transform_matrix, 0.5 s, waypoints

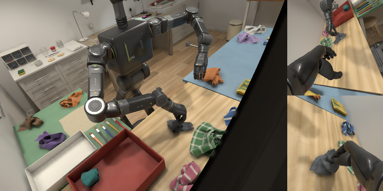R 427 -65 873, -2 -4 -100, 58 81 -5, 0, tips 15 42 126, 21 49 125, 4 51 127, -13 47 122, -28 49 109. L 347 245 968, 3 -7 -100, -37 92 -7, 62, tips 15 -8 124, 21 -85 125, 4 -85 125, -13 -86 122, -28 -88 110. Base. Camera 843 -561 1619, -63 44 -64, 68 72 -17
right matrix: -0.816 0.578 -0.019 0.427 0.578 0.815 -0.042 -0.065 -0.008 -0.045 -0.999 0.873; gripper: 0.000; thumb: 0.015 0.042 0.126; index: 0.021 0.049 0.125; middle: 0.004 0.051 0.127; ring: -0.013 0.047 0.122; little: -0.028 0.049 0.109
left matrix: -0.927 -0.374 0.025 0.347 -0.375 0.925 -0.068 0.245 0.002 -0.073 -0.997 0.968; gripper: 0.062; thumb: 0.015 -0.008 0.124; index: 0.021 -0.085 0.125; middle: 0.004 -0.085 0.125; ring: -0.013 -0.086 0.122; little: -0.028 -0.088 0.110
base: 0.000 0.000 0.000

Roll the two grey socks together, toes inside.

right matrix: -0.799 0.583 0.143 0.432 0.601 0.779 0.179 -0.056 -0.007 0.229 -0.973 0.875; thumb: 0.017 0.061 0.119; index: 0.020 0.038 0.121; middle: 0.005 0.045 0.124; ring: -0.013 0.048 0.122
left matrix: -0.927 -0.374 0.026 0.347 -0.375 0.925 -0.067 0.244 0.001 -0.072 -0.997 0.969
